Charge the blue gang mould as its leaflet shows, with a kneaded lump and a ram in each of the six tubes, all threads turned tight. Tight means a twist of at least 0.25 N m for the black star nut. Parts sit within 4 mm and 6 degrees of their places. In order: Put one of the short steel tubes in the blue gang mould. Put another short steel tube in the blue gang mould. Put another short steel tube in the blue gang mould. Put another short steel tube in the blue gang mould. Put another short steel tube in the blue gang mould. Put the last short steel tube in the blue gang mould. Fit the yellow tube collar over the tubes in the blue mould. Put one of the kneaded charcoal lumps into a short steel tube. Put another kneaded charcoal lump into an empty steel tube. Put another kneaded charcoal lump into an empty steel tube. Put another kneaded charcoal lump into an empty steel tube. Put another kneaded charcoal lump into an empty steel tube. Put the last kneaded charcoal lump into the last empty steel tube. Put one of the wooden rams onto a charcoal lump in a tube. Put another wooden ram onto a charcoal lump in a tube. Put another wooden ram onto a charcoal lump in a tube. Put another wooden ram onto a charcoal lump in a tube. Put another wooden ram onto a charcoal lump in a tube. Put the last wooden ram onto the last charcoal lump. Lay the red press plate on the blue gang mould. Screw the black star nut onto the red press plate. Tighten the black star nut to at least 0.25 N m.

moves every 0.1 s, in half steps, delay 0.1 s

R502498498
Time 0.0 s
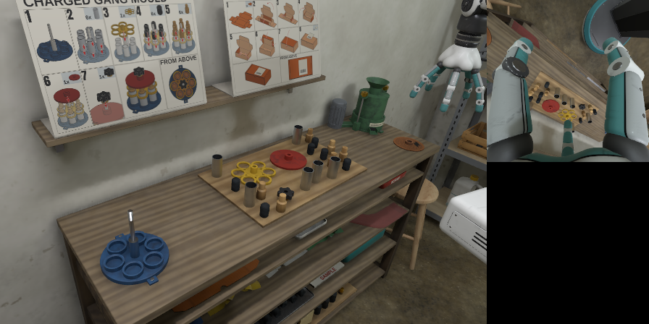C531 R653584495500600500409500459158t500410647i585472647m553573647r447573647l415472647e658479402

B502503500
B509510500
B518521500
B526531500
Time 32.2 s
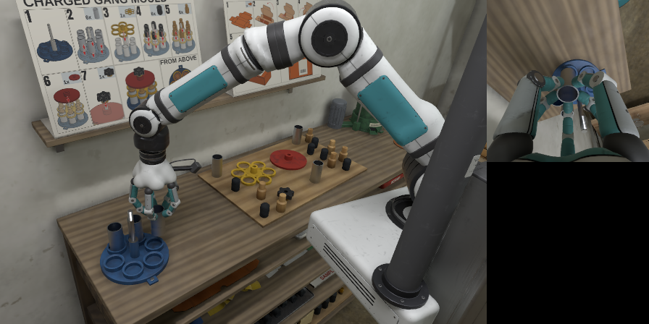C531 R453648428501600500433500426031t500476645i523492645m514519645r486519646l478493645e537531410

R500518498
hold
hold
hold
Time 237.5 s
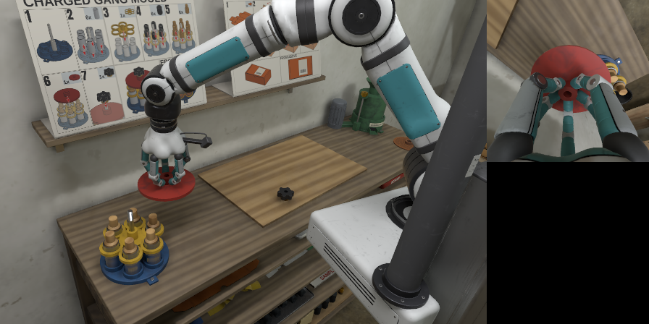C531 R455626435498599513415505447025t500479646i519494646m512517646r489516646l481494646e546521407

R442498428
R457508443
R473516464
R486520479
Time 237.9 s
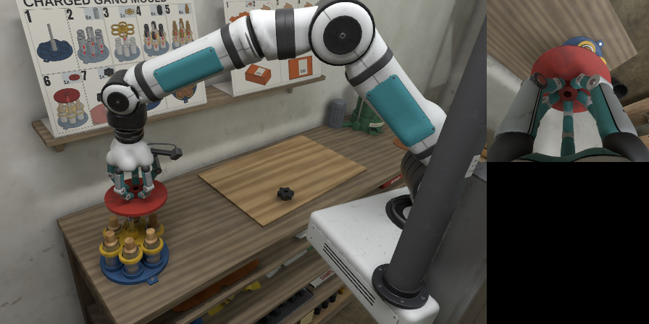C531 R442627420497599512415504448025t500479646i519494646m512517646r489516646l481494646e539528402

R495512490
hold
hold
R504496500i478507486m489479487r510481487
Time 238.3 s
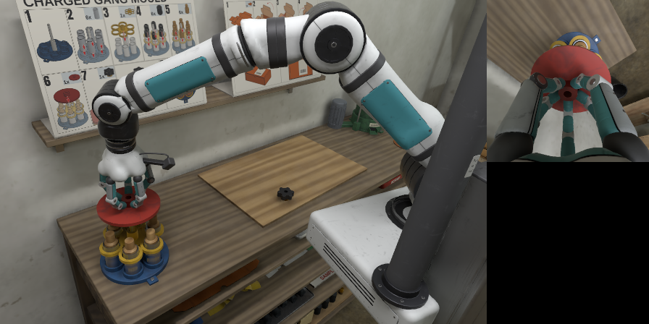C531 R441630419497599512415504448025t500479646i519494646m512517646r489516646l481494646e537529402

hold
hold
hold
R504494500
hold
hold
R504496500
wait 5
R502504498
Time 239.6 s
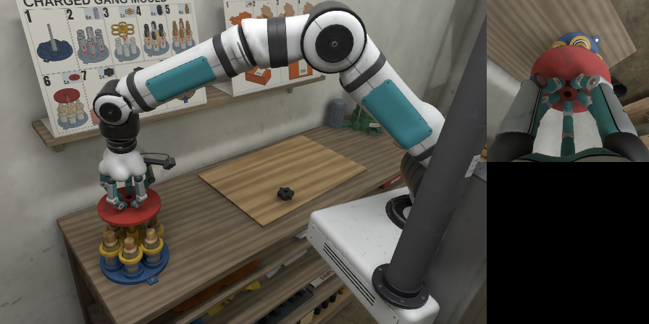C531 R441630419497599512415504448025t500479646i519494646m512517646r489516646l481494646e538529402

R500514496498500498500
R502520496
R502520500
R504530500
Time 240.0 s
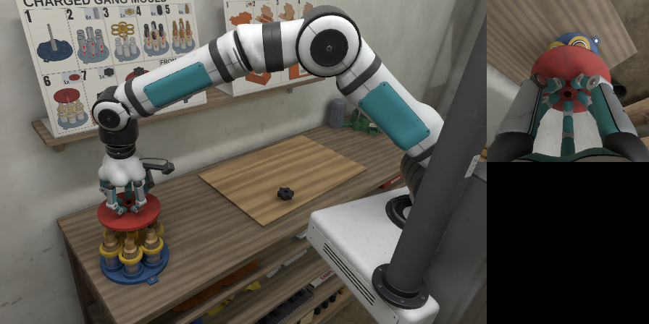C531 R441634419498599511415504448025t500479646i519494646m512517646r489516646l481494646e536531402

R504540500
R504536498
R502522498
R504508498t501515492i477507485m490479487r510482488l519509488
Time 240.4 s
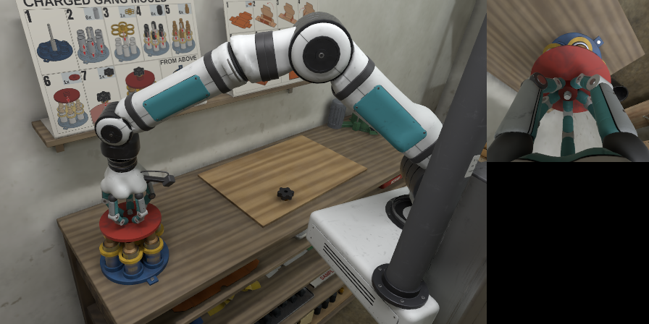C531 R441643419498599511415504448025t500479646i519494646m512517646r489516646l481494646e533534403

hold
R504494500
hold
R502498500t501511494i482506489m492484491r507486491l515506492
Rt500504498i494502497m497494497r503495497l505502497
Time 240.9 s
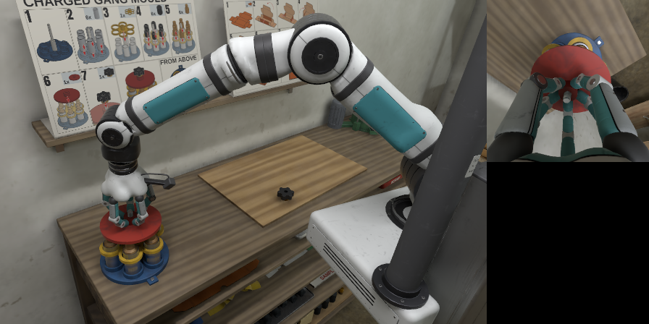C531 R441643419498599511415504448025t500479646i519494646m512517646r489516646l481494646e533534403

Rt500499500i501500500m500501500r500501500l499500500
R504496498
Rm501500500r499500500
Rt500499500i500500499m501500500r499500500l500500499
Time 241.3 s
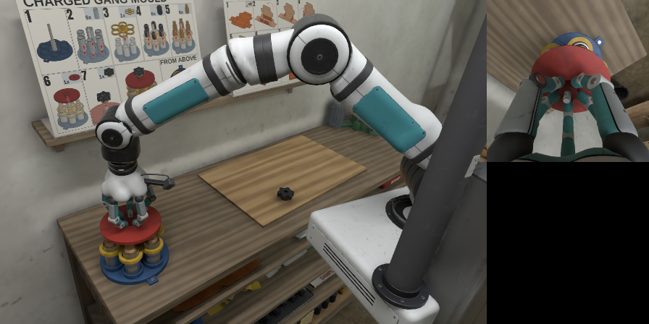C531 R441643419498599511415504448029t500477646i521493647m513519647r488518646l479493647e533534403

R504494500t500497499i502499499m502502499r498502499l498499499
R508478503t500493499i508497499m504505499r495506499l492498499
R517458509t500490500i511496500m506508500r494508500l489497500
R542450527t500488501i512496500m507509500r492510501l488496501
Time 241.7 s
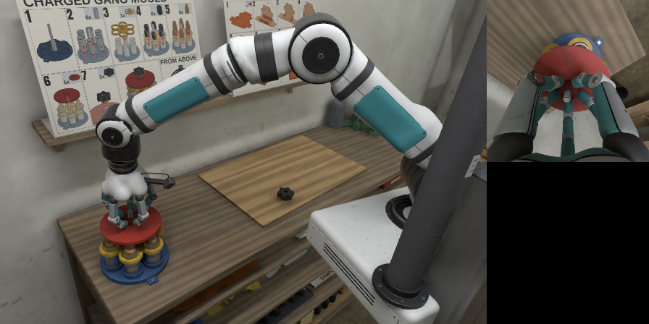C531 R441641419498599511415504448037t500473646i525492646m516522646r485521645l476492646e535532403

R570452545500498500500t500488501i511496501m507510501r492510501l488496501
R591472559500494500500i508497500m505507500
R602496568498490500500r496505500l494498500
R606516570496486498500
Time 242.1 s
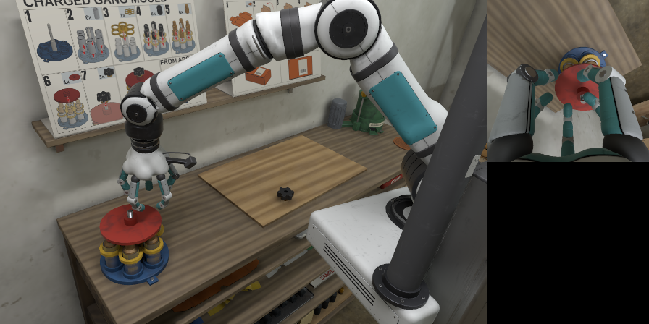C531 R457633429497599511416503445063t500460647i537488647m523532647r477531647l463488647e549520407

R606524570496486498500m501501500
R604528570498486498500
R604530570498486496500
R604530568496484496500
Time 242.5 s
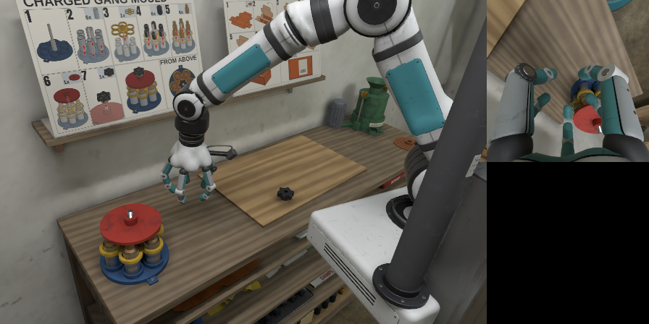C531 R480639444497600508423502437066t500459647i539487646m524533647r476533647l461487647e559514413

R604528568496484498500
R604528570498486498500
R604530570498486496500
R604530568498484496500
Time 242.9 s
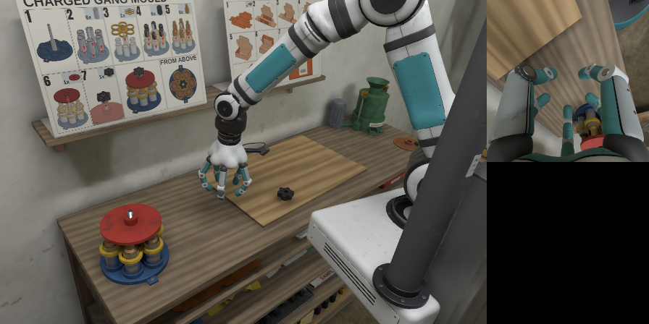C531 R502646459497600504430501428066t500459647i539487646m524533647r476533647l461487647e567512419

R604530568498484496500
R604528568498486498500
R604528568498486498500
R599526564498488496500
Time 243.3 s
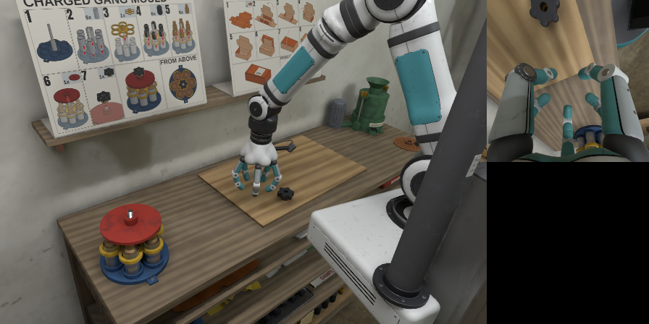C531 R524653474498600501439500421066t500459647i539487646m524533647r476533647l461487647e573512427

R591526559500492496500
R576522550
R559518539502498500500
R540520525
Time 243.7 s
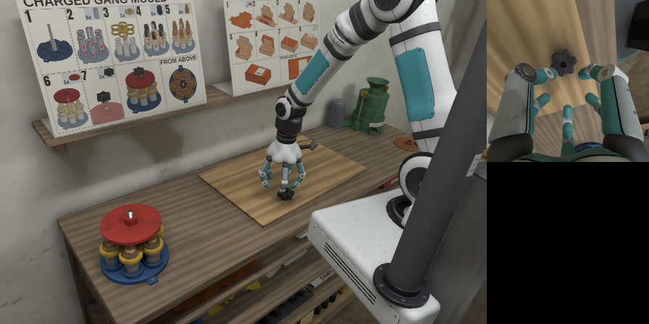C531 R543658485500600500443500418066t500459647i539487646m524533647r476533647l461487647e577514435

R523522514
R510514505
hold
hold
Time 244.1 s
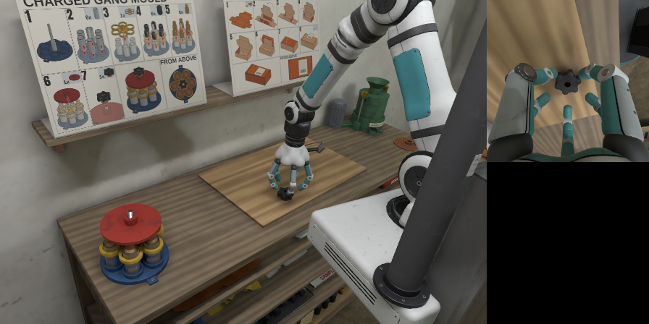C531 R547662488500600500443500418066t500459647i539487646m524533647r476533647l461487647e577516438

hold
hold
R502516500
R502532500
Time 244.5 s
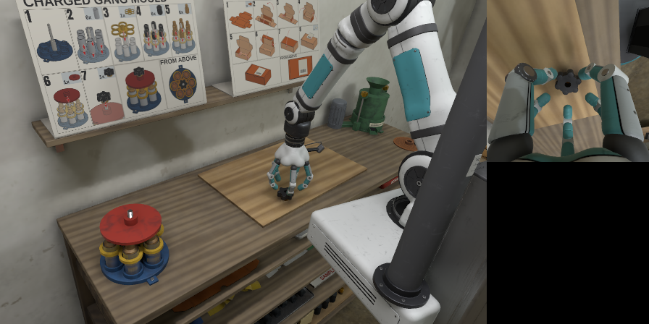C531 R547663488500600500443500418066t500459647i539487646m524533647r476533647l461487647e576516439

R502538500
R502532500500500500500
R502518498
hold
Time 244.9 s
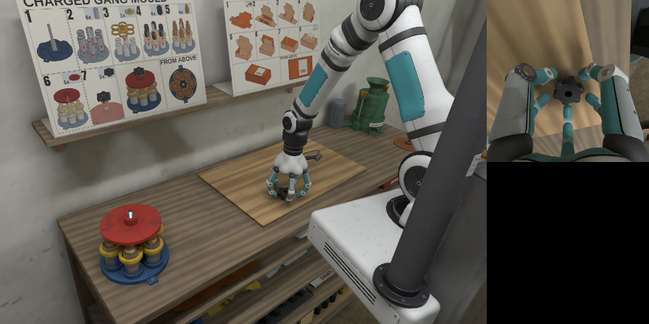C531 R547670488500600500443500418066t500459647i539487646m524533647r476533647l461487647e574520443

hold
hold
Rt500504500i497501500m498497500r502497500l503501500
R502500500t500507500i494502500m496494500r504495500l507502500
Rt500510500i491503500m494492500r506492500l510503500
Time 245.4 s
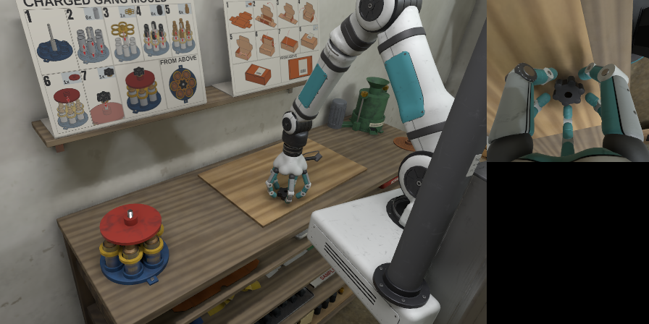C531 R546670488500600500443500418065t500460647i538487646m524532647r476533647l461487647e574520443

Rt500511500i489504500m493491500r507491500l511504500
Rt500512500i489504500m493490500r507490500l511504500
Rt500502499i499500499m499498499r501497499l502501499
R504500498t500505496i494501496m495495496r505491495l508502496
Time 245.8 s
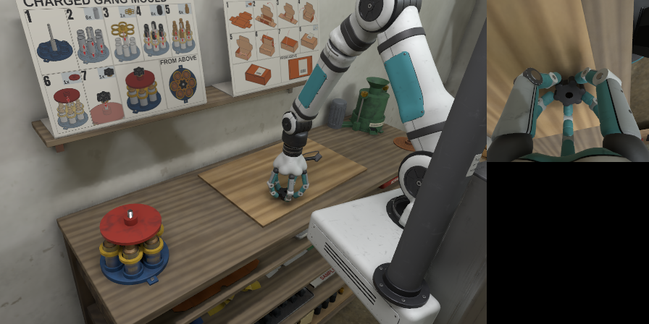C531 R546670488500600500443500418047t500469648i530491648m518524648r481528648l469491648e574520443

Rt500509494i488503493m492490493r509486492l514504492
Rt500510495m492491494r508487493
R500496498t500511496i487503495m492491495r509486493l514505494
R489484491i488503495m491492495
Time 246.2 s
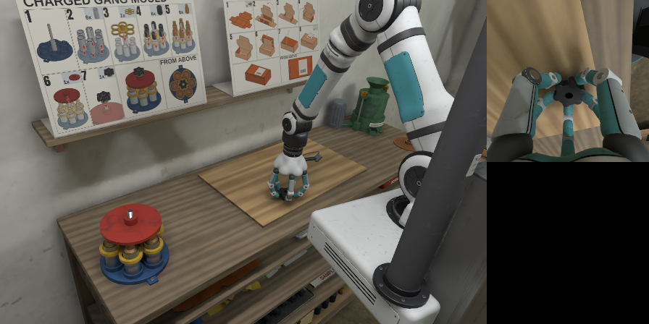C531 R547670488500600500443500418046t500469646i529491645m518523646r481527646l470490646e573520443

R474470480r508486494
R449464462500494500500
R423462446500488500500
R409456437500474500500
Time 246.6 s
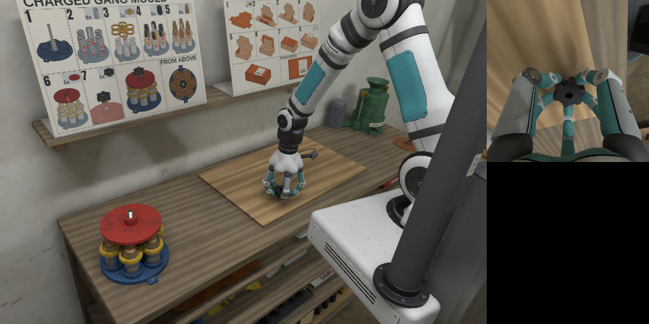C531 R538665482500600500446500416046t500469646i529491645m518523646r481527646l470490646e571517435

R406446433500460500500
R406442433498452502500i488502496
R406438433498448502500
R405438435498446500500
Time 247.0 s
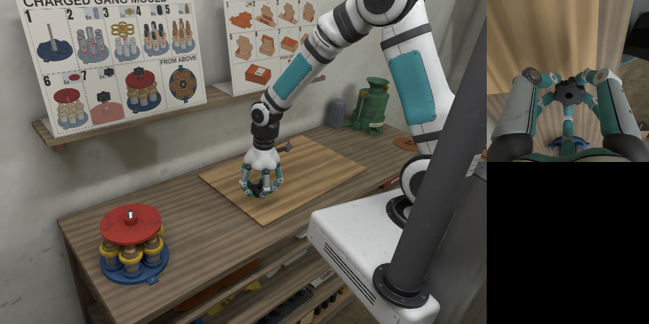C531 R517654469500600501473501404046t500469646i529491645m518523646r481527646l470490646e567513424

R407438435498446500500
R407438435498446502500i488501495m491493495r507486493
R406436433500448502500
R406438433500448502500
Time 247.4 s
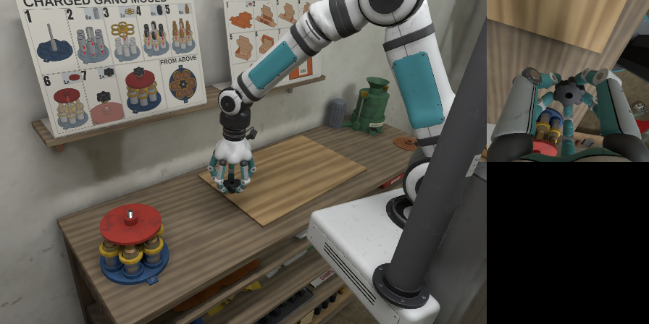C531 R496640455500600500513500401046t500469646i529491646m517523646r481527646l470490646e564512416

R407438435498446500500
R407438435498446500500m491494496l515505493
R407438435498448502500
R408440433498448502500
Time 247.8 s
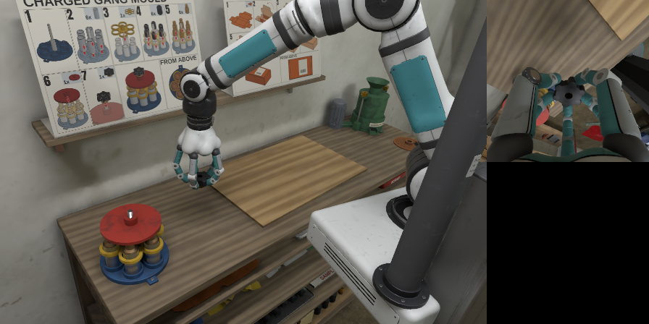C531 R477629443501600500547500412046t500469646i529491645m517523645r480526646l470490646e559514412

R406444433500450500500
R408456433500458500500
R413470437500468502500t500511495i488500496m492494496
R428490448498482502500
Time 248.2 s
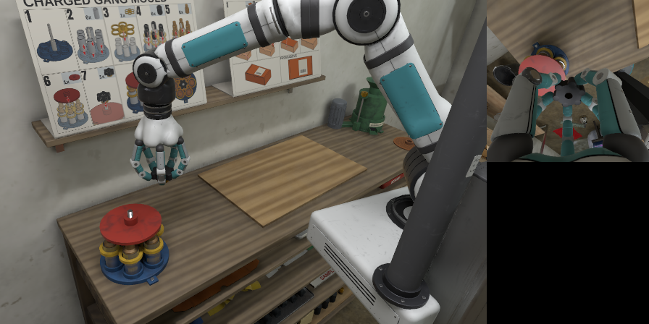C531 R456618429501600500575500434046t500469646i529491645m517523645r480526646l470490646e549519408

R443508460
R464520473
R481522483500500502500
R493512493
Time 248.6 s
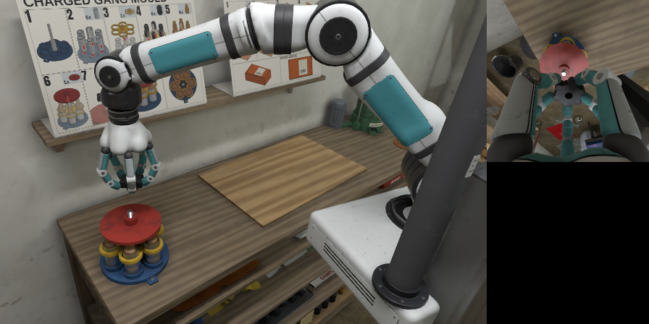C531 R442619420501600500580499440046t500469646i529491646m517523645r480526646l470490646e539527405

hold
Ri488499496m492494497
R504498500
hold
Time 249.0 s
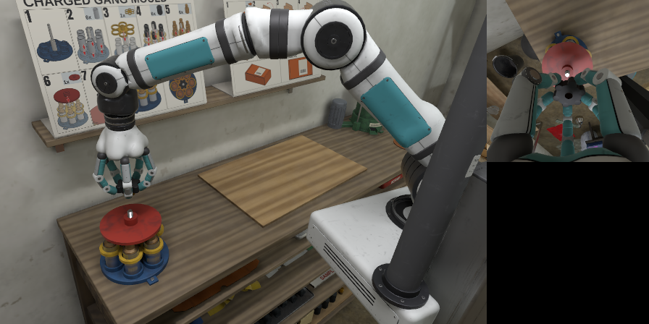C531 R441621419500600500580500441046t500469646i529491646m517524646r480526646l470490646e538528405

hold
hold
hold
R500516498
R496536496500500498500
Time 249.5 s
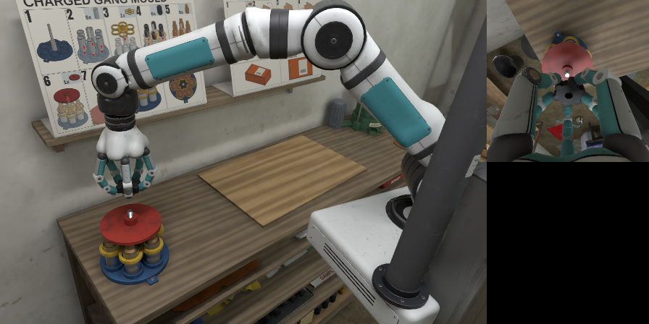C531 R441622419500600500580500441046t500469646i529491646m517523646r480526646l470490646e538529405

R498548496
R502546498
R504534500
R504522500i488498496m492495496r509485493l515506493
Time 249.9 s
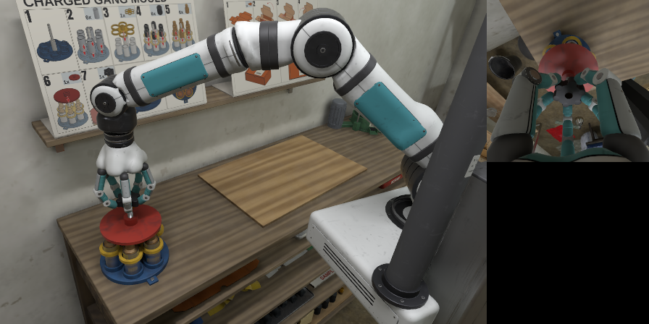C531 R440631419501600500580499441046t500469646i529491646m517523646r480526646l470490646e535532405

R504518500
R502516500
R502510498r508486494
hold
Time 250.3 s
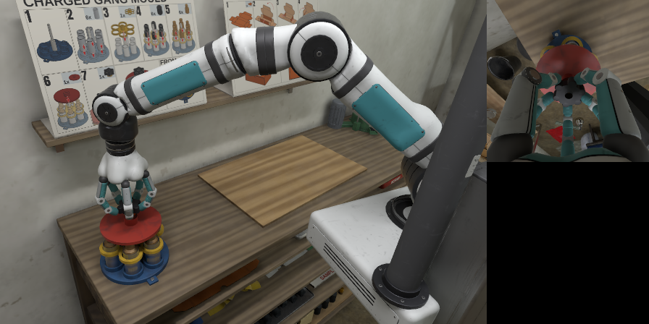C531 R440636419501600500580499441046t500469646i529490646m517524646r481527646l470490646e533534406

hold
R502498500500516500500
R502498500500536500500
R504498502500566500500
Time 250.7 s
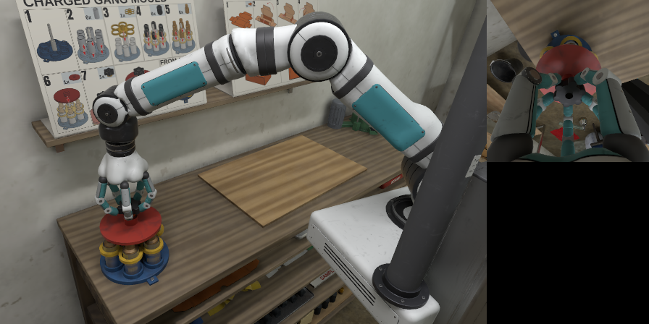C531 R440636419501600500572499431046t500469646i529490646m518524646r481527646l470491646e534534406

R504498502500592500500
R504498502500604500500
R504498500500606500500
R504498500500606500500
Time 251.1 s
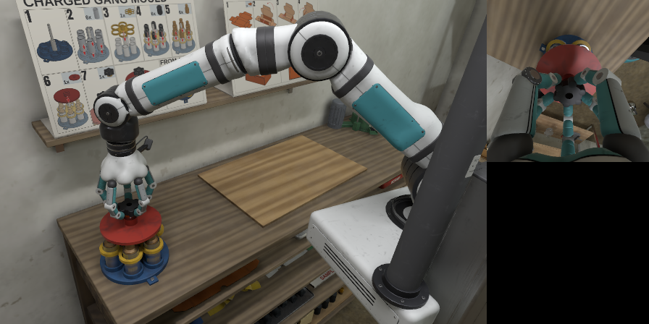C531 R440636419500600500517500402046t500469646i529490646m518524646r481527646l470491646e534534406

R504498500500606500500i489499496m491496497r507484493
R504498500500608500500
R504498500500608500500
R502498500500608500500
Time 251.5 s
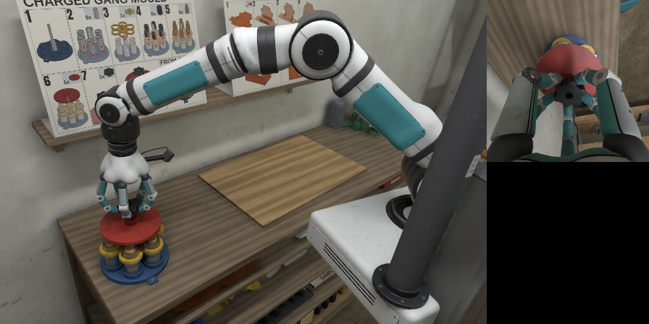C531 R441636419500600500434500425046t500469646i529490646m518524646r481527646l470491646e534533406

R502498500500608500500
R502498498500606500500l516505493
R502498498500606502500
R502498498500606502500r507484493l515504494
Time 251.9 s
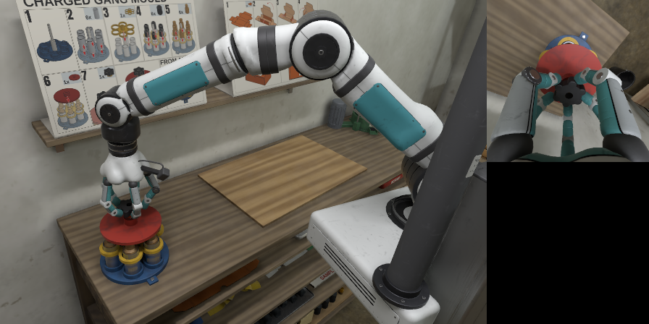C531 R441636419500600500400500495046t500469646i529490646m518523646r481526646l470490646e534533406

R502498498498604500500
R502498498498604500500
R502498500500604500500
R502498500500602502500
